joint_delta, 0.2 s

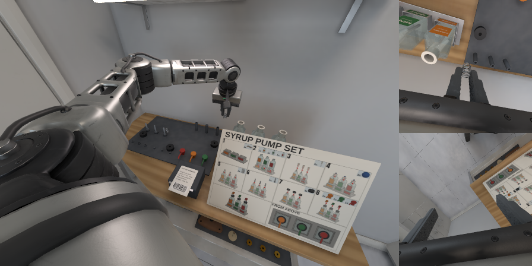R joints -18 131 40 103 -49 94 -144, 371 -284 432, 0 0 -100, 0 100 0, 110. L joints 97 51 -99 80 81 -76 52, 570 349 223, 27 11 -96, -38 93 0, 15. Torso joints 483. Base. Head 44 40. Camera 101 60 547, 55 54 -64, 70 -71 0

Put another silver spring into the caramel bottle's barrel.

R500500500500500500500500 L490421505446500498522494 B500500500 E499500
